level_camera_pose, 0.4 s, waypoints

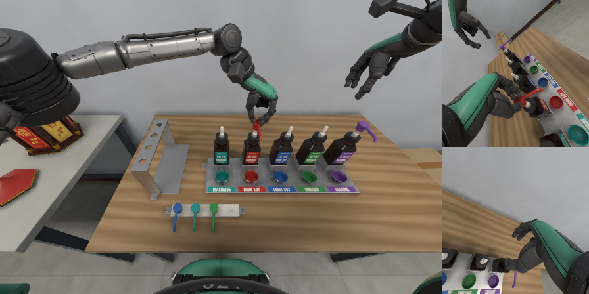R 370 186 393, 0 100 0, 28 0 96, 52, tips 15 13 124, 23 80 126, 6 80 125, -10 40 66, -21 39 60. L 113 272 366, 1 100 0, -100 1 -2, 9, tips 15 -35 124, 24 -60 126, 6 -59 125, -10 -40 66, -21 -39 60. Base. Head 0 41. Camera 519, 0 73 68, 100 0 0
R592547348500600500528500596052t500500500i500500500m500500500r500500500l500500500 L528568341501600500400501498009t500500500i500500500m500500500r500500500l500500500 B500500500 E500500

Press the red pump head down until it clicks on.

L527573342500600500400500498009t501500500i500501500
